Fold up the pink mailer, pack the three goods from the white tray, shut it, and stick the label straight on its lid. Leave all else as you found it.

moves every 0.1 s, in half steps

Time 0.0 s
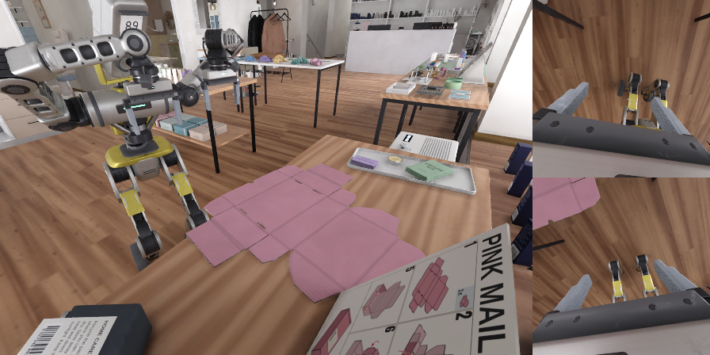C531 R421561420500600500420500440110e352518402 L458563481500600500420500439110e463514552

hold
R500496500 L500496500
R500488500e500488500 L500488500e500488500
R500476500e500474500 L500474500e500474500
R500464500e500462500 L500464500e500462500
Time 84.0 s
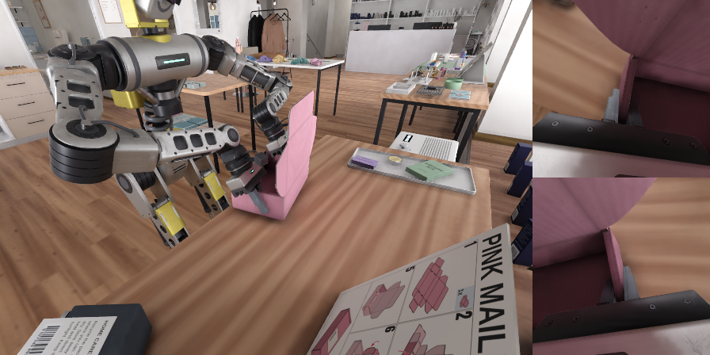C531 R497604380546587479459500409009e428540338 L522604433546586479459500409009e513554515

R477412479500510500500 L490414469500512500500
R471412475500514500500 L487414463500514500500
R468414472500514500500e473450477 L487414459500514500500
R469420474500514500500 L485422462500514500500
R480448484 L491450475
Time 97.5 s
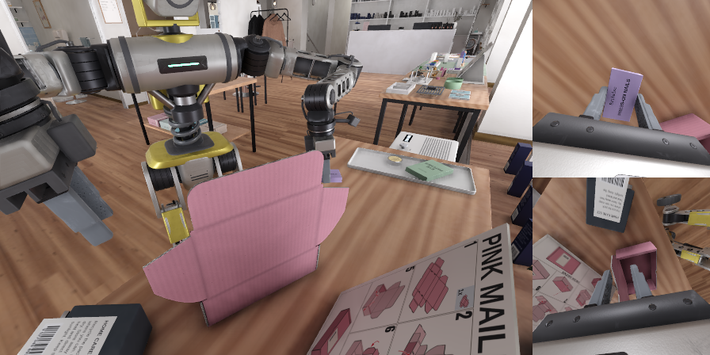C531 R451550304517598511453498588033e379516329 L537591395515599498497498400048e563535459

L426490424500474502500
L426490423500474502500
L426492423500474502500e471508381
L426492423498472500500e470484387
L428494422498472500500e462474390
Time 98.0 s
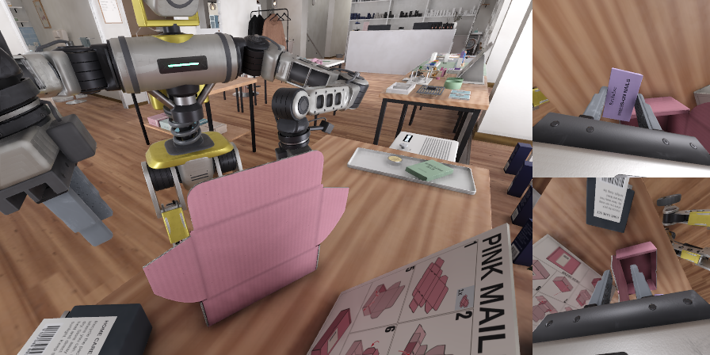C531 R451550304517598511453498588033e379516329 L517588374514599502522499403048e557540427

L428498422500472502500e453480397
L428500422500472502500e444490406
L428502422500472502500e436480409
L433504428500476502500e436482421
L458502453500484500500
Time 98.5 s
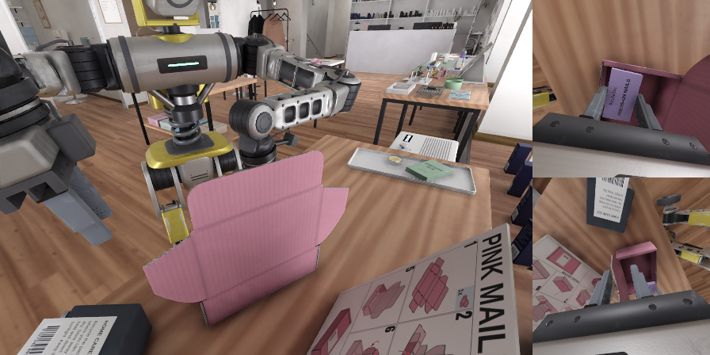C531 R451550304518598511453498588033e379516329 L498588354513599507546500411048e541535402

L484502484498494500500
hold
hold
hold
hold
hold
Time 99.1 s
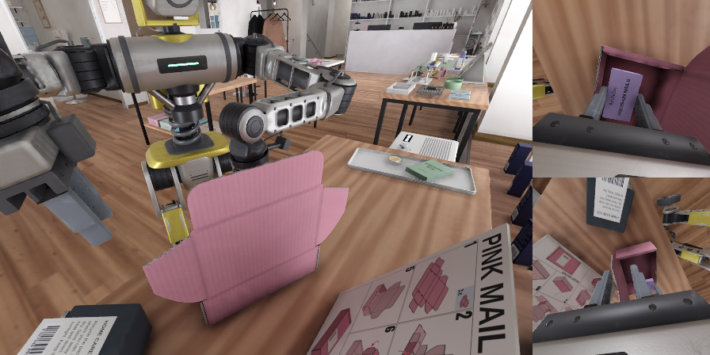C531 R451550304518598511453498588033e379516329 L496588352512599506549500413048e540535400

L502540500
L500580500
L500600500
L500592500
L500566500
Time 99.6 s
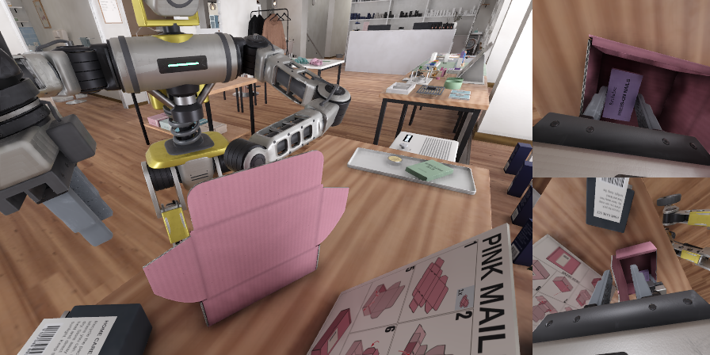C531 R451550304518598511453498588033e379516329 L497607352512599507549500413048e537543402

L500534500500500500510
L500512500500500500508
hold
hold
hold
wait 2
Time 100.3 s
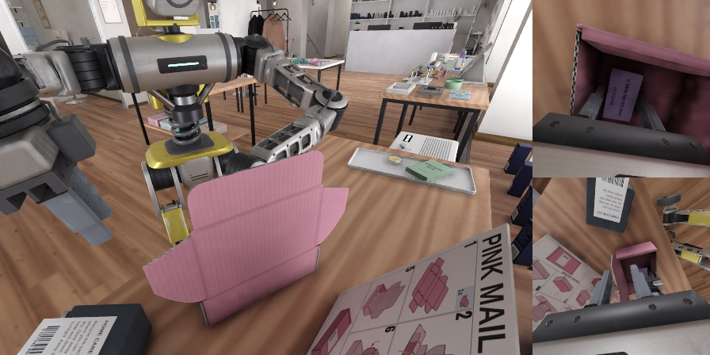C531 R451550304518598511453498588033e379516329 L497611352512599507548500413056e537545402

L500452500
L502406500
L513392506
L533408520500500500505
L561444537500502500500
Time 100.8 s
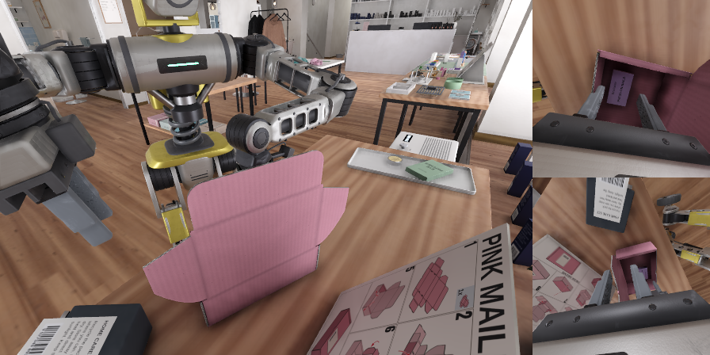C531 R451550304518598511453498588033e379516329 L500592354512599506548499413061e542536403

L585478552502504500504
L596498559
L598502558500502500503
L596502559500502500500
L598502558502502500504
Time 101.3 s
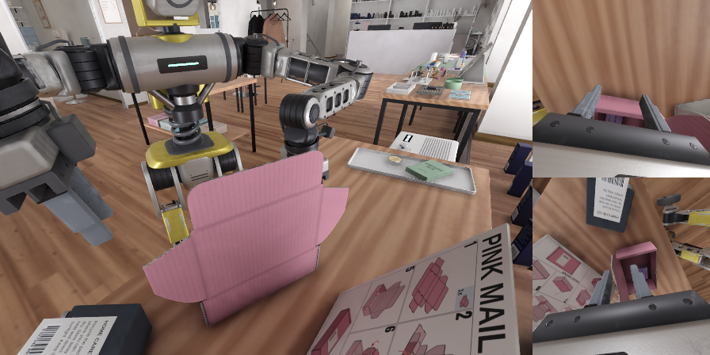C531 R451550304518598511453498588033e379516329 L524589368512599506546500411068e558532425

L598502558502504500500
L596502559500504500503
L596500557
L598500556500502500504
L598500558
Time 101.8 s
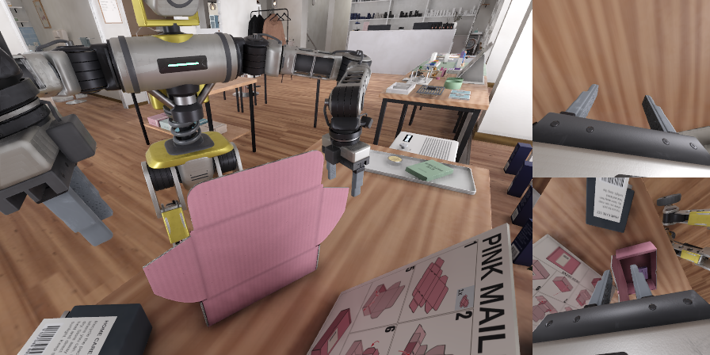C531 R451550304518598511453498588033e379516329 L547589382512599506544500410079e564528449

L596502559502502498503
L596502559502504498500
L598502558500504500504
L598500558500502500500
L596500557500502500504
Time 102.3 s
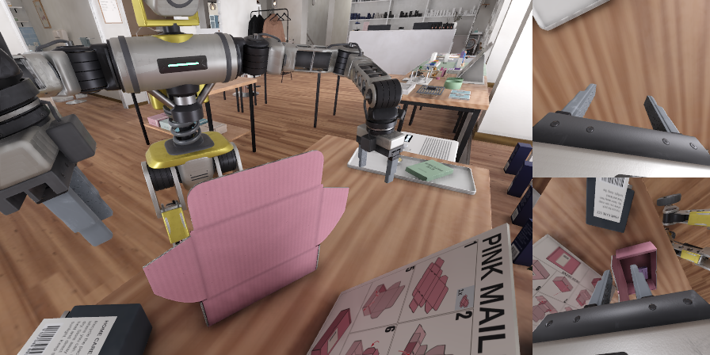C531 R451550304518598511453498588033e379516329 L576589399512599506542500409086e564525467

L596500557
L596500559500502500503
L596502559500504498500
L598502558500504498504
L598500558
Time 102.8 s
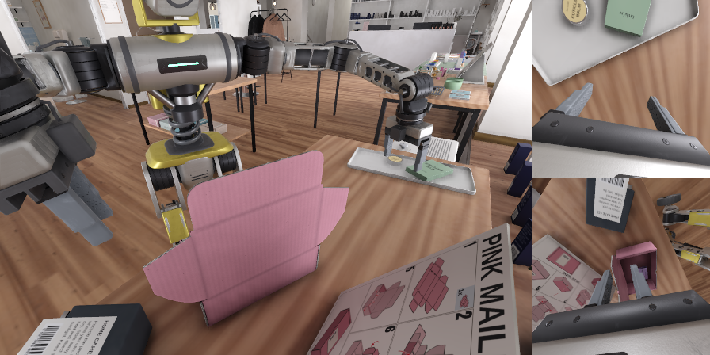C531 R451550304518598511453498588033e379516329 L602590415513599505539500408097e562523475

L596500557500502500503
L596502557502504500500
L596502557502504500504
L593500555
L589500551500502498500
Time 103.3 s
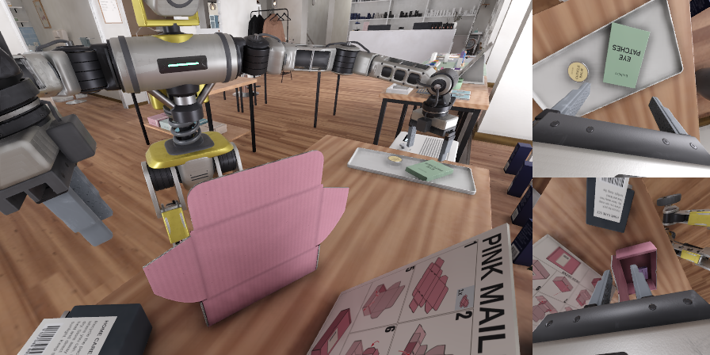C531 R451550304518598511453498588033e379516329 L628590430512599505537501407104e564525469

L558500533
L524500511500502498500
hold
hold
hold
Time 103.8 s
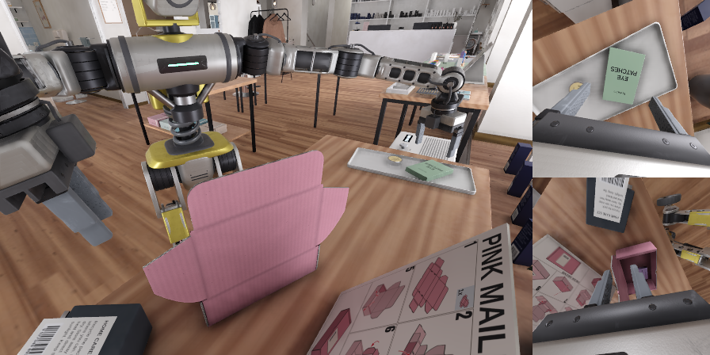C531 R451550304518598511453498588033e379516329 L635590434513599505536500407104e564526464

L514536502505498491497e501506488
L527570503508496483496
L524588501506496485500
L512584502503498492497
L506562501
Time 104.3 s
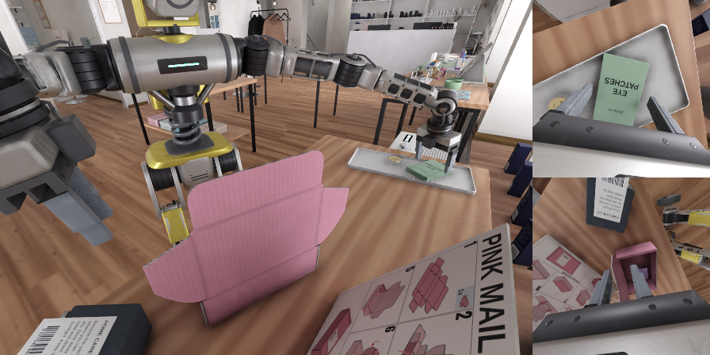C531 R451550304518598511453498588033e379516329 L640606435522597510538501408097e564532457

L502534500500500498497
L500514498
L500504500500500500497
hold
L500500500500500500497
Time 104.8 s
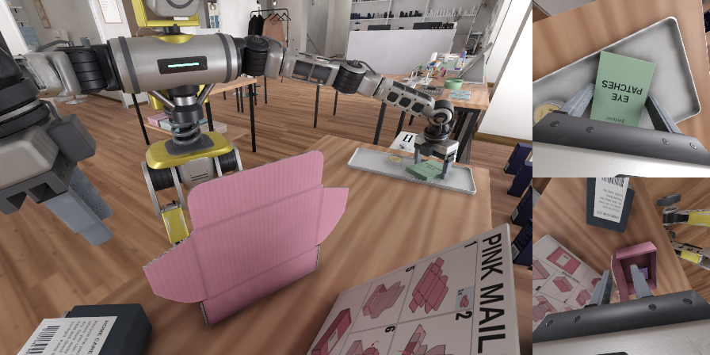C531 R451550304518598511453498588033e379516329 L640611435522597510538500408091e563535454

hold
L500500500500500500497
hold
L500500498500500500497
hold
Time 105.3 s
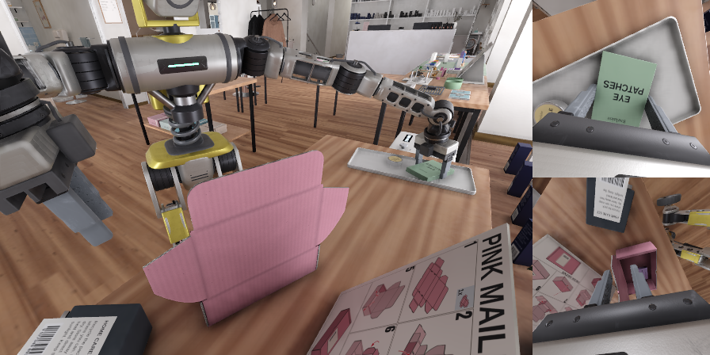C531 R451550304518598511453498588033e379516329 L640611435523597510538500408082e563535454

hold
hold
L493456495
L480420486500504500500
L452426474500512500500
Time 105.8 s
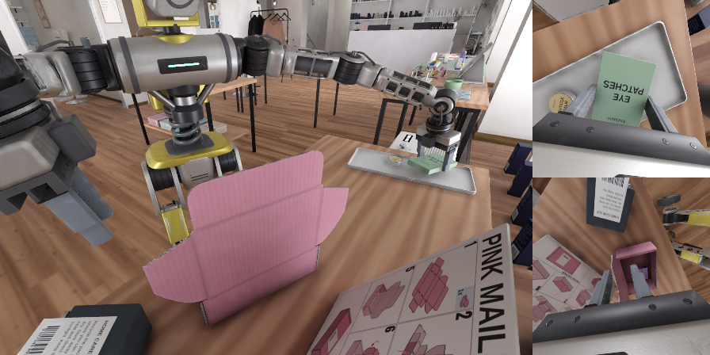C531 R451550304518598511453498588033e379516329 L637601433523597509536500407082e564530461

L426460455500520502500
L413482444500524502500
L408488441502526502500
L406488439502526502500
L406488439500524502500
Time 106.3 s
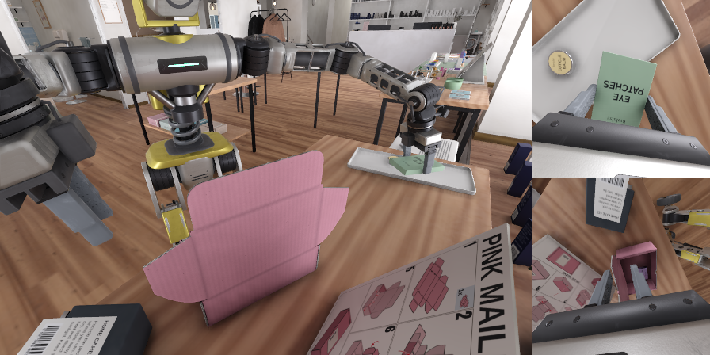C531 R451550304517598511453498588033e379516329 L613596418524597505515502401082e563524473

L406490439500524502500
L406490439500526502500
L408490437500526502500
L408490439500526502500
L408488441500526502500
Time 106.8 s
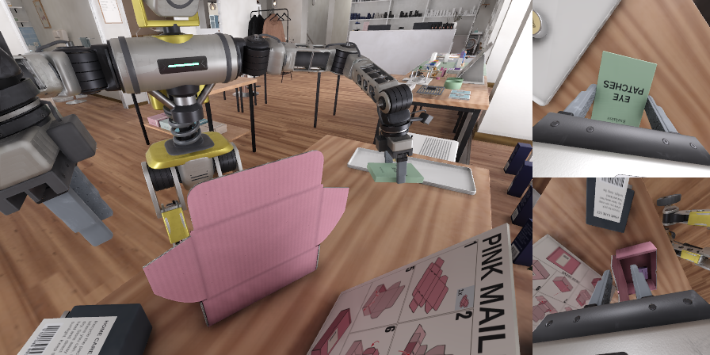C531 R451550304517598511453498588033e379516329 L591594404523597501494502400082e563525472

L406488439500526502500e508500465
L406488439500526502500
L406488441500526502500
L406488443500524502500
L406486441500524502500
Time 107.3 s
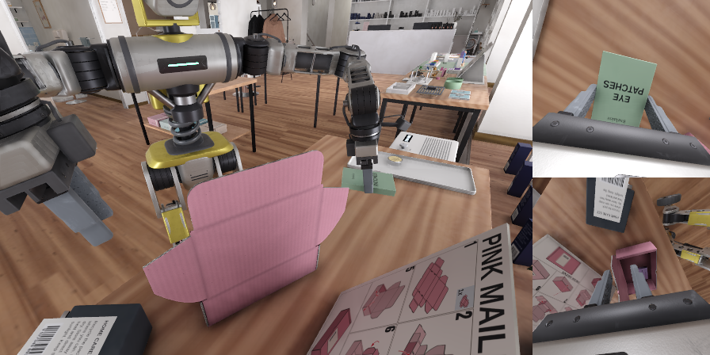C531 R451550304517598511453498588033e379516329 L563590387521598495468502405082e565526461

L406486441498526500500
L406486443498526500500
L407488445500526502500
L404488443500524502500
L404490441498524500500
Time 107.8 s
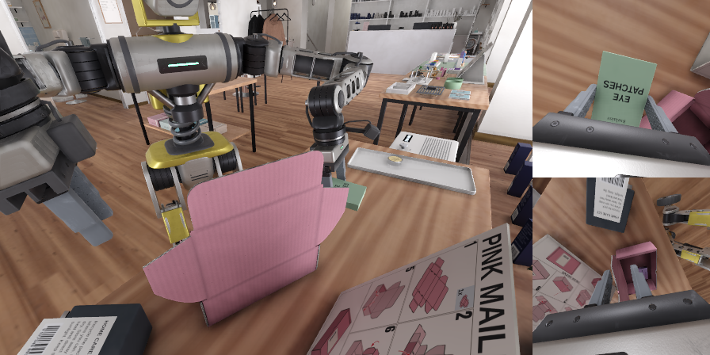C531 R451550304517598511453498588033e379516329 L538587371519598490447502415082e563530442

L404490441498524500500e479504414
L404492443498524500500
L406494443500524500500
L406498441498524500500
L406500439498524500500
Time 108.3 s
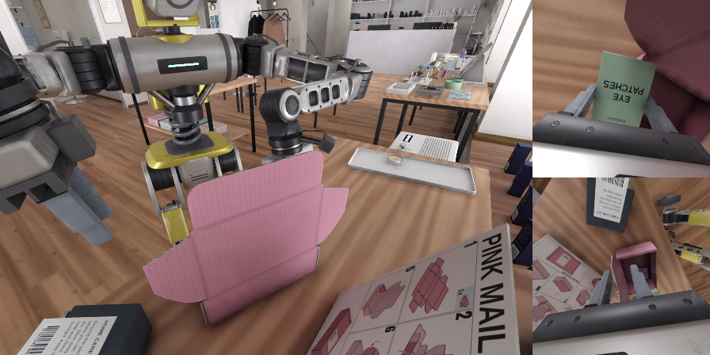C531 R451550304517598511453498588033e379516329 L512586356517597485429501429082e555531418

L408502439498522500500
L408502439498522500500
L408504439498522500500
L408506437498522500500
L410508437498522500500
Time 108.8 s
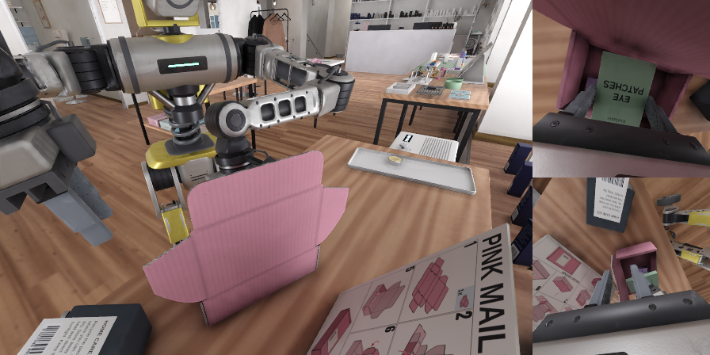C531 R451550304517598511453498588033e379516329 L488587339513597481417500445082e538533398

L414508440498520500500
L445504460498514500500
L478500485
L500498498
hold
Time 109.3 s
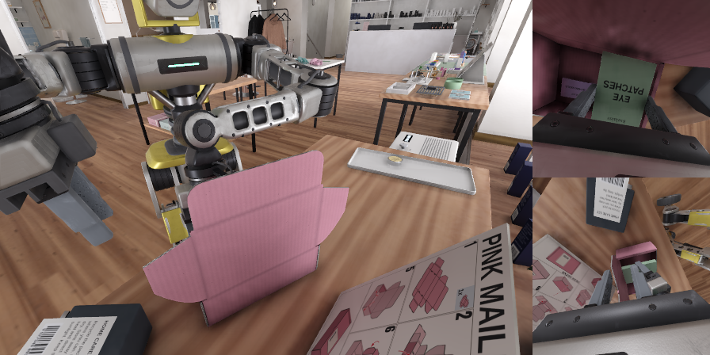C531 R451550304517598511453498588033e379516329 L478588332512597479412500452082e527533390

hold
hold
hold
L502540504
L503580506
L503600506
